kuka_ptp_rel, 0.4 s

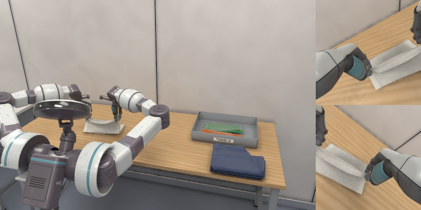R joints 135 20 -91 83 73 -74 60, 874 78 909, -13 3 -99, 98 13 -13, 0, tips 23 51 152, 30 71 154, 6 69 153. L joints -27 127 65 96 82 -62 54, 850 301 912, -11 -8 -99, -99 -12 11, 2, tips 23 -49 152, 30 -71 154, 6 -71 154. Torso joints 252. Base. Camera -790 -738 1799, 88 26 -40, 28 -96 -2

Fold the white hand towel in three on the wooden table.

R: PTP_REL {A1 -2.01, A2 -3.31, A3 0.11, A4 -7.77, A5 1.60, A6 0.31, A7 -4.49}
L: PTP_REL {A1 -3.47, A2 2.74, A3 0.81, A4 -6.25, A5 2.50, A6 0.63, A7 -4.05}
L: GRIP(0.0)
SET_torso({t1 1.0})
